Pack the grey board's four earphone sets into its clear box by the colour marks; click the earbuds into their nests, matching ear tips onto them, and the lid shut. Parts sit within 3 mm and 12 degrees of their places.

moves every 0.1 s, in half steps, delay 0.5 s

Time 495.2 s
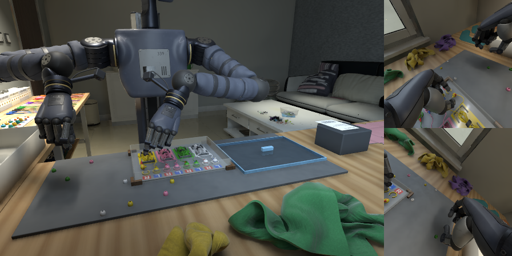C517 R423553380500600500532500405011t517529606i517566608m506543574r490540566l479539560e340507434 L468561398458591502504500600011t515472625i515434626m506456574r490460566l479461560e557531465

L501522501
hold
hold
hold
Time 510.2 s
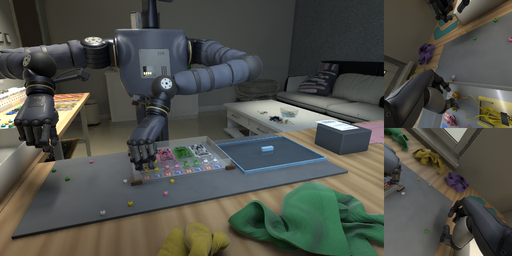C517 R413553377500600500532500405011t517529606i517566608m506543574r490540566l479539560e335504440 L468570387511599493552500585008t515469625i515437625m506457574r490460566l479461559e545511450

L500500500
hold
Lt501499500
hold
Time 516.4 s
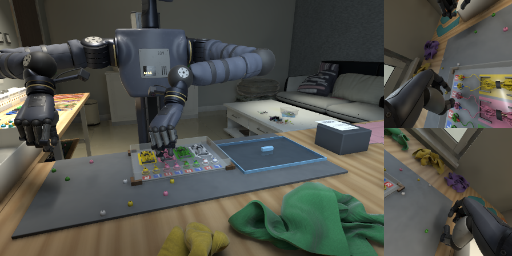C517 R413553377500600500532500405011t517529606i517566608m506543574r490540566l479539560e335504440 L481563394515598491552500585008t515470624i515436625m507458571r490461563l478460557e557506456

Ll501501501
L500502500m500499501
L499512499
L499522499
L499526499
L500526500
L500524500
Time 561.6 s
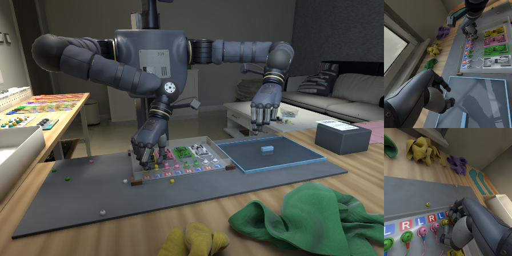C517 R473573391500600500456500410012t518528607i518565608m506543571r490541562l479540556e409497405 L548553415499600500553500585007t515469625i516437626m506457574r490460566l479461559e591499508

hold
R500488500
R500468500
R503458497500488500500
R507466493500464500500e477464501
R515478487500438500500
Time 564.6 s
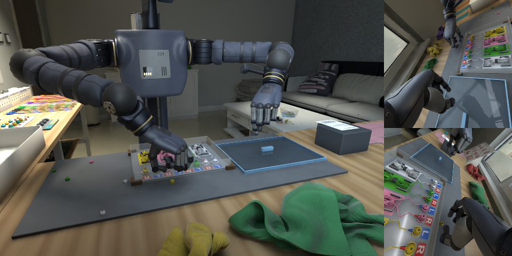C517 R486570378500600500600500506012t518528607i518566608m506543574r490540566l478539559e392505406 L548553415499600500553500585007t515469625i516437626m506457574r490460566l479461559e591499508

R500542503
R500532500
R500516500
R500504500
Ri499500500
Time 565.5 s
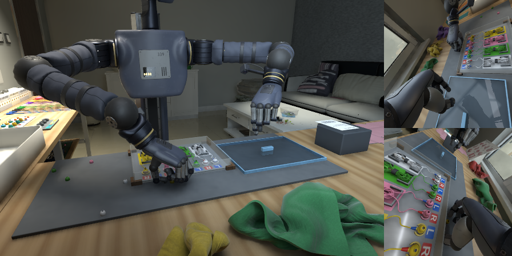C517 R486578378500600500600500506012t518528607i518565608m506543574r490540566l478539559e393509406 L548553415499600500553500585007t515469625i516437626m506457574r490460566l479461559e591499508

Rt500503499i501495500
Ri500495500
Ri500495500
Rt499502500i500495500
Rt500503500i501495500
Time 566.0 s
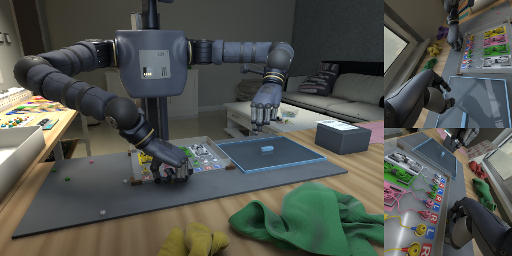C517 R486578378500600500600500506006t518531607i518562608m506543574r490540566l478539559e393510406 L548553415499600500553500585007t515469625i516437626m506457574r490460566l479461559e591499508

Rt500499500i500499500
Rt501503498i501497497m500500499r500500499
Rt501506496i501494495m500500497r500500497l501501497
Rt501509495i502492495
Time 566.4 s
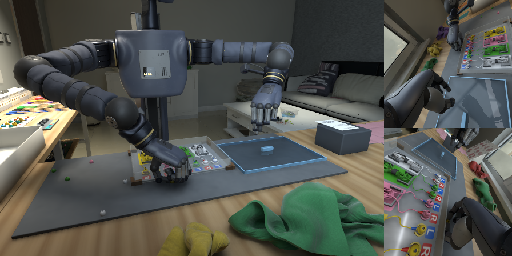C517 R486578378500600500600500506002t518534606i518557608m506543574r490540566l478539559e393510406 L548553415499600500553500585007t515469625i516437626m506457574r490460566l479461559e591499508

Rm500500497r500500497
Rt500509496i501491496m500500497r500500497l501500498
Rm500500497r500500497l500500498
Rm500500497r500500497l500500498
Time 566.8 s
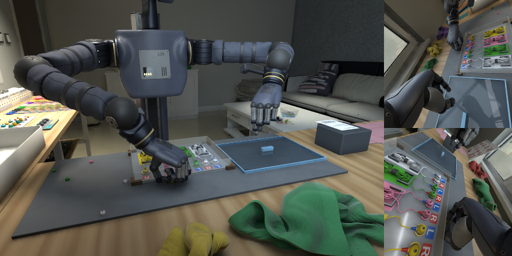C517 R486578378500600500600500506000t518534606i519556607m506543574r490540565l478539559e393509406 L548553415499600500553500585007t515469625i516437626m506457574r490460566l479461559e591499508

Rt501509496m500500497r500500497l500500498
R500500500
R500490500t501506497i501494496m500500497r500501498l500501498
R500476500500502500500i501494497m500500497l500501498
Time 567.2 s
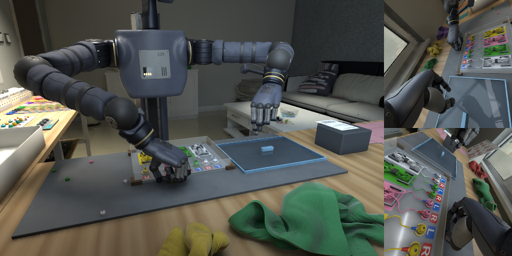C517 R486578378500600500600500506000t518535605i519555607m506544570r490540561l479540556e393510406 L548553415499600500553500585007t515469625i516437626m506457574r490460566l479461559e591499508

R499452501499506501500t501505498i501495497
R496436502496512502500t500504498m500501498r499501499l500501499e483448498
R490450505493528505500i501496497e480426498
R486476509492542506500m500501499r499501499e482420502
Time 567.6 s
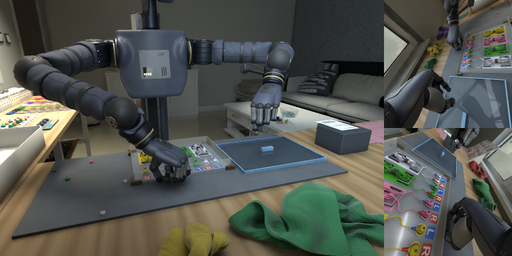C517 R486578378500600500600500506000t518536606i519555608m506544566r491540558l479540553e393509406 L548553415499600500553500585007t515469625i516437626m506457574r490460566l479461559e591499508

R484488512490550505500t501503499i501496498r500502499e497422503
R484490512490552505500e503428506
R484496512489552506500m500500501r500501500
R486498512489552506500
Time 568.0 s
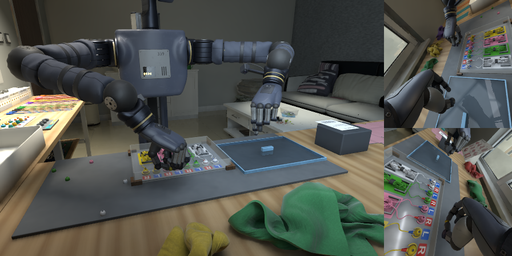C517 R485567378499600498600501499000t518535606i519555608m506544563r490541557l478541551e391503406 L548553415499600500553500585007t515469625i516437626m506457574r490460566l479461559e591499508

R485500511489558506500t500504498
R479500511488572510500
R476500514486584515500l500500501e562496495
R475500515487588518500e582494497
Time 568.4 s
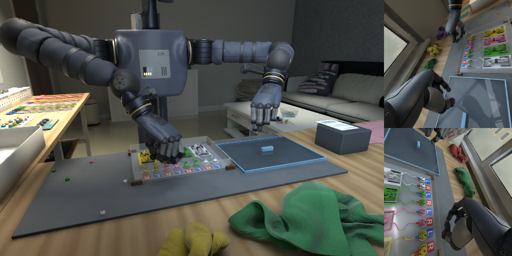C517 R481565380493599492593504463000t518535606i519555608m506545562r490543556l478542551e389487406 L548553415499600500553500585007t515469625i516437626m506457574r490460566l479461559e591499508

R476500514490588520500e588502499
R475502512495588523500e589508503
R472504512498588523500e587518506
R472506512498588523500e577528508
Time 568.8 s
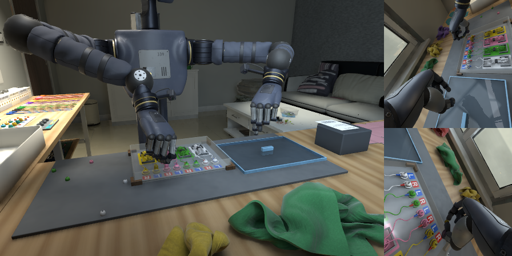C517 R477565383482598489566504425000t518535606i519555608m506545563r490543556l478542551e393485406 L548553415500600500553500585007t515469625i516437626m506457574r490460566l479461559e591499508

R476514511499578521500e563534509
R483524509502554515500
R489528506502532510500
hold
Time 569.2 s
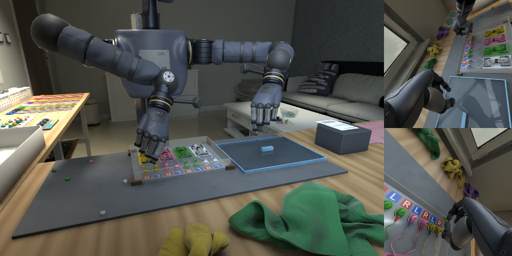C517 R471565386465594501506503400000t518535606i519555608m506545563r490543557l478542552e410485406 L548553415500600500553500585007t515469625i516437626m506457574r490460566l479461559e591499508

R499504501
hold
hold
hold
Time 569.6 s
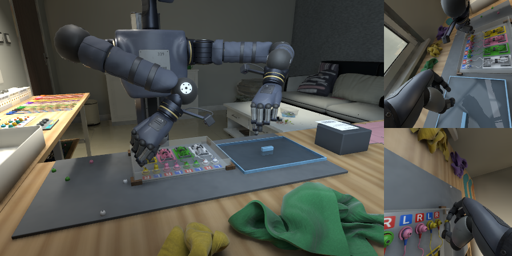C517 R466568388458589519459500409000t518535606i519555608m506545563r490543557l478542552e423491407 L548553415499600500553500585007t515469625i516437626m506457574r490460566l479461559e591499508

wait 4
R500506500
R500510500
R499510501
R499508501
R500506500
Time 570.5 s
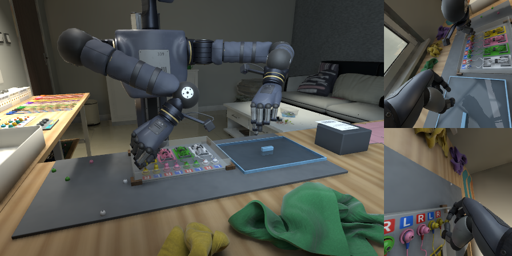C517 R466569389458588520456500410000t518535606i519555608m506545563r490543557l478542552e424493408 L548553415499600500553500585007t515469625i516437626m506457574r490460566l479461559e591499508

R499504499
R497502500
R496502502
R496502502
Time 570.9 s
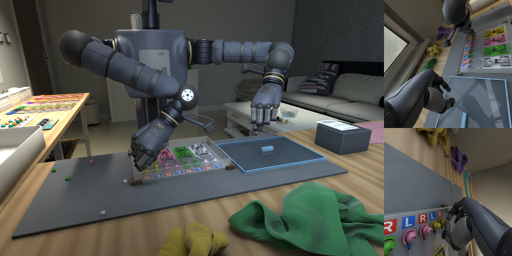C517 R466571389457588521456500410000t518535606i519555608m506545563r490543557l478542552e424494408 L548553415499600500553500585007t515469625i516437626m506457574r490460566l479461559e591499508

R494502503500500497500
R494500503495500490500
R494500503491500481500
R494500500488500475500
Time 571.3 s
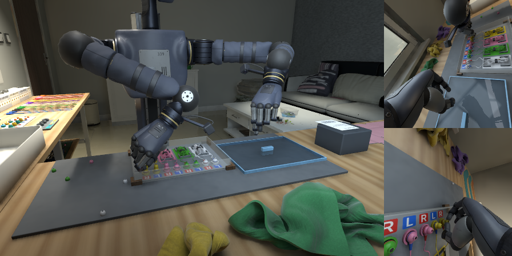C517 R466572389458588520456500410001t518534606i519555608m506545563r490543557l478542552e424495408 L548553415499600500553500585007t515469625i516437626m506457574r490460566l479461559e591499508

R494500500486500471500
R496500502486500471500
R496502502486502471500
R496502502486502471500e455494496
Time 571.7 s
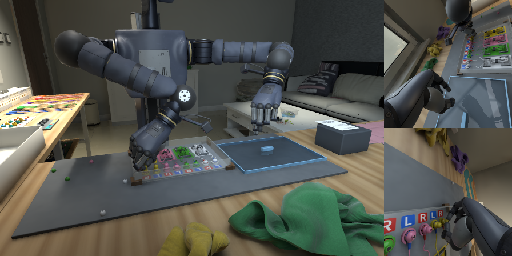C517 R465572389462591518456500410000t518535606i519555608m506545563r490543557l478542552e422494407 L548553415499600500553500585007t515469625i516437626m506457574r490460566l479461559e591499508

R496502502488500475500
R499502501491500481500
R500504500495500487500
hold
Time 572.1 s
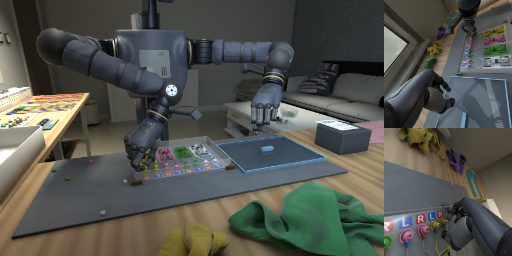C517 R465573389482598509456500410001t518534606i519555608m506545563r490543557l478542552e412493405 L548553415499600500553500585007t515469625i516437626m506457574r490460566l479461559e591499508

R501504499499500499500
hold
R501504499
R501504499
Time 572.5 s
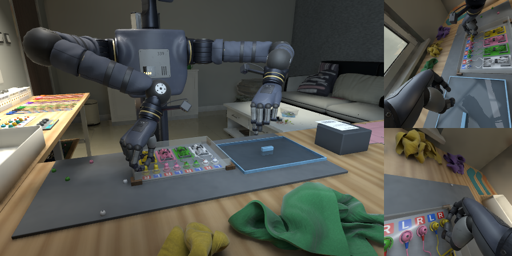C517 R465573389499600501456500410000t518534606i519555608m506545563r490543557l478542552e404493405 L548553415499600500553500585007t515469625i516437626m506457574r490460566l479461559e591499508

R503504497
hold
hold
R501504499
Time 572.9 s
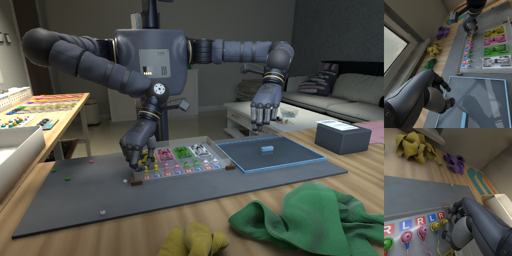C517 R466573389500600500456500410000t518535606i519555608m506545563r490543557l478542552e403493405 L548553415499600500553500585007t515469625i516437626m506457574r490460566l479461559e591499508

hold
hold
hold
R500504500
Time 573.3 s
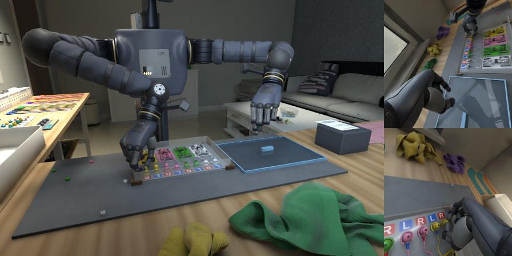C517 R466573389500600500456500410001t517534606i519555608m506545563r490543557l478542552e403493405 L548553415499600500553500585007t515469625i516437626m506457574r490460566l479461559e591499508

hold
hold
R497506500
Rt502504498m500500501r500500501
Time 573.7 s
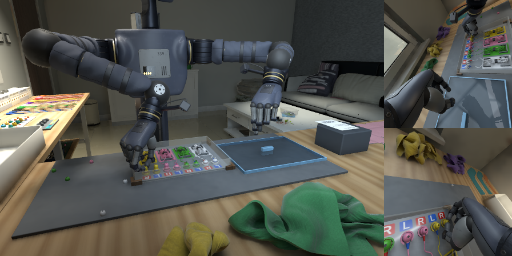C517 R466573389500600500456500410001t517535606i519555608m506545563r490543557l478542552e403493405 L548553415499600500553500585007t515469625i516437626m506457574r490460566l479461559e591499508

hold
R500506500
R501506499
R504506498
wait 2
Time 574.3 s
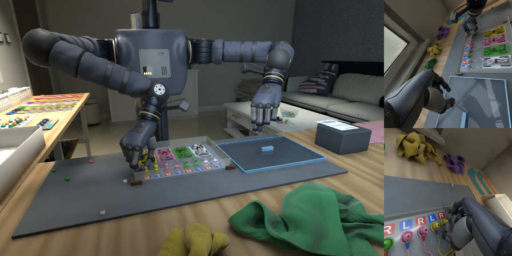C517 R466573389500600499456500410001t518534606i519555608m506545564r490543557l478542552e403493405 L548553415499600500553500585007t515469625i516437626m506457574r490460566l479461559e591499508

hold
hold
hold
R500500500
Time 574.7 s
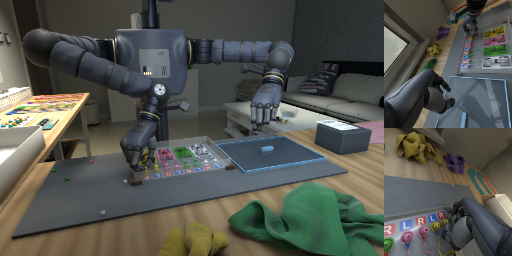C517 R466574389500600499456499410001t518534606i519556608m506545564r490543557l478542552e404494405 L548553415500600500553500585007t515469625i516437626m506457574r490460566l479461559e591499508

hold
hold
hold
R500500500
hold
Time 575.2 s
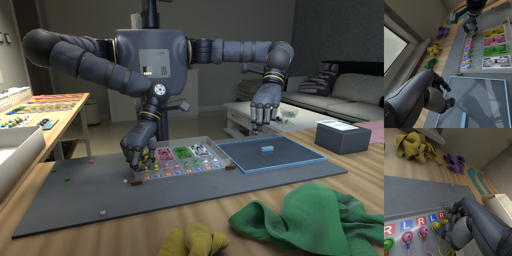C517 R466574389500600499456500410001t518534606i519556608m506545564r490543557l478542552e404494405 L548553415499600500553500585007t515469625i516437626m506457574r490460566l479461559e591499508

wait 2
Rt501503499i501497498
Rt500501500i500499500
Rt500499500i500501500
Rt500497500i499503500
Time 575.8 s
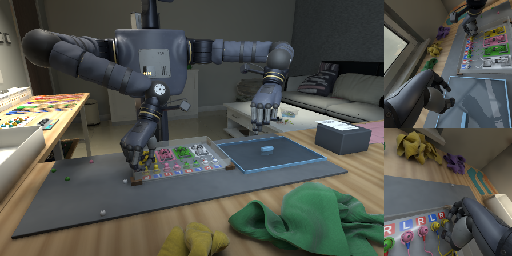C517 R466573389500600500456500410001t518534606i519556608m506545564r490543557l478542552e403493405 L548553415499600500553500585007t515469625i516437626m506457574r490460566l479461559e591499508

Rt500496501i499504500
Rt500495501i499506500
Rt500496500i499510500m500499505r500498503l501498503
Ri499511500m500499507r500499503l500499502
Rt499500500i498510500m500499507l501498505
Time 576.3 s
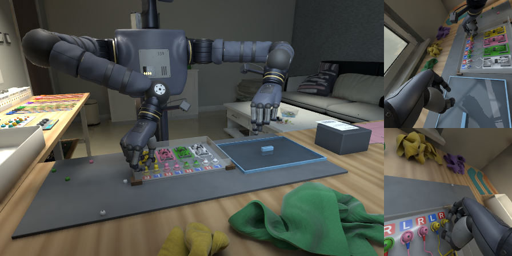C517 R466573389500600500456500410001t518534606i519556608m506545564r490543557l478542552e403493405 L548553415499600500553500585007t515469625i516437626m506457574r490460566l479461559e591499508

Rt499500500i498508500m500500505r500498504
Ri498507501l501499504
Rm500500502r500498503
Rr500500502l500500502
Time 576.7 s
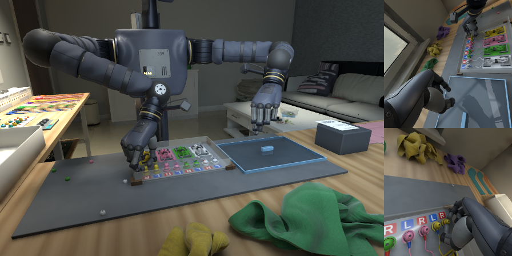C517 R466573389500600500456500410009t518529607i518560607m506544565r490542558l478541553e404493405 L548553415499600500553500585007t515469625i516437626m506457574r490460566l479461559e591499508

Ri498506502
Rr500501501
R493498496i498506503r500501501 L503500500
R494482495 L519498506
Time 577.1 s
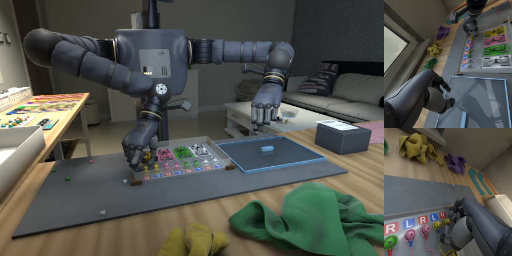C517 R467573389500600500457500410012t517528607i518565606m506544573r490540563l479539558e404493405 L548553415499600500553500585007t515469625i516437626m506457574r490460566l479461559e591499508

R490466496500500500500r500500501 L537498513
R473458505500492500500 L543496515
R454460517501480499500i500497499 L536498514
R418476533501460499500i501495499e387466516 L520498508
R386492547500446500500i501495499
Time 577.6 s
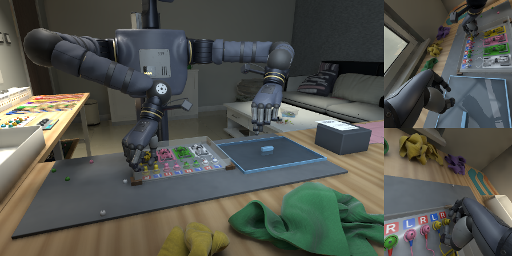C517 R467573389500600500457500410012t517528606i517567608m506543574r490540565l478539560e404493405 L549553415499600500553500585007t515469625i516437626m506457574r490460566l479461559e591499508

R372498553500440500500
R373500555501440501500
R387502551501444501500e322510608 L501500501
R401506545500450500500e342524627
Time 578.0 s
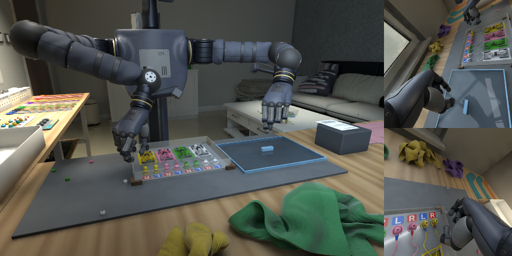C517 R459565391500600500466500406014t517528606i517570609m506543574r490540566l479539560e396488405 L557553418499600500553500585007t515469625i516437626m506457574r490460566l479461559e591499513

R432520533501464499500e394534603
R464534518500482500500e448540556
R487530505501494501500
R496514499
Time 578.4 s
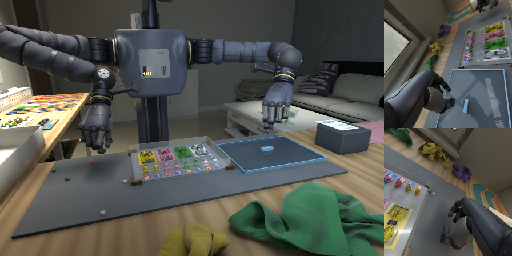C517 R433564402500600500510500401012t517528606i517566608m506543574r490540566l479539560e360486417 L557553418499600500553500585007t515469625i516437626m506457574r490460566l479461559e591499514

R499502499500500500500 L500500500
hold
hold
hold
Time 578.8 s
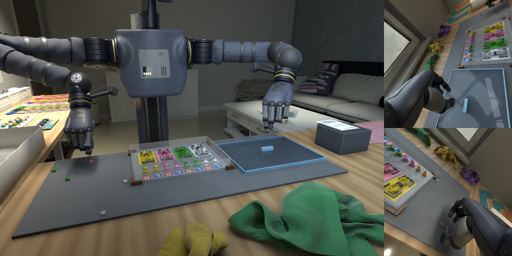C517 R421569408500600500532500405012t517528606i517566608m506543574r490540566l479539560e337492437 L557553418500600500553500585007t515469625i516437626m506457574r490460566l479461559e591499514

hold
hold
R499518499
R498538496e505522491
